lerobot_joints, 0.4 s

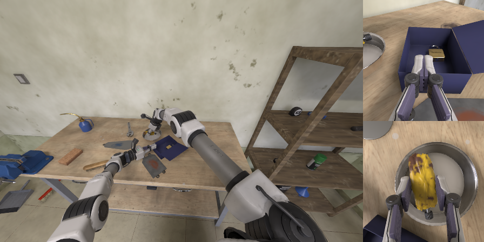R joints 99 4 36 26 -40 117, 838 -238 81, 44 26 -86, 65 -76 10, 35. L joints 73 -21 11 87 -59 65, 697 -210 70, 12 -98 -18, -99 -12 1, 0. Torso joints 725. Camera 130 -50 675, 68 -45 -58, -56 -83 0
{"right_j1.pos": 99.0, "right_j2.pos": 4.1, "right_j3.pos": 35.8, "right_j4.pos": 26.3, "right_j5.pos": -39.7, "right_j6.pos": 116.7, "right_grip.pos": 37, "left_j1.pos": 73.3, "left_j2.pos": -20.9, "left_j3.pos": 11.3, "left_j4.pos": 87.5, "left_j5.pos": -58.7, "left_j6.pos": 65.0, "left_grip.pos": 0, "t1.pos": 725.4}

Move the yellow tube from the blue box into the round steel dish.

{"right_j1.pos": 93.0, "right_j2.pos": 4.8, "right_j3.pos": 28.1, "right_j4.pos": 28.0, "right_j5.pos": -43.0, "right_j6.pos": 112.9, "right_grip.pos": 32, "left_j1.pos": 72.7, "left_j2.pos": -20.8, "left_j3.pos": 10.5, "left_j4.pos": 86.7, "left_j5.pos": -58.6, "left_j6.pos": 65.8, "left_grip.pos": 0, "t1.pos": 725.2}
